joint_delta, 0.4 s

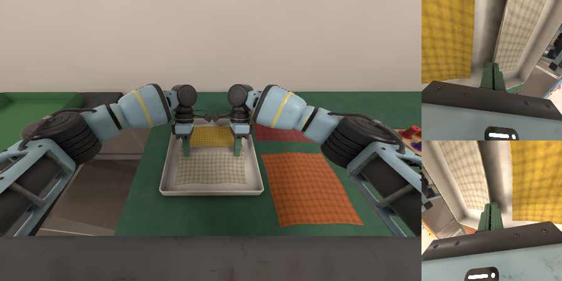R joints 103 17 -83 68 101 -106 -37, 491 -99 31, -52 0 -85, 85 1 -52, 2. L joints 105 16 -86 67 103 -105 -36, 490 91 31, -53 0 -85, -85 -1 53, 2. Torso joints 385. Base. Head 0 52. Camera 197 0 481, 62 0 -79, 0 -100 0

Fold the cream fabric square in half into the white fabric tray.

R500500500500500500500514 L499497500493503496497514 B500500500
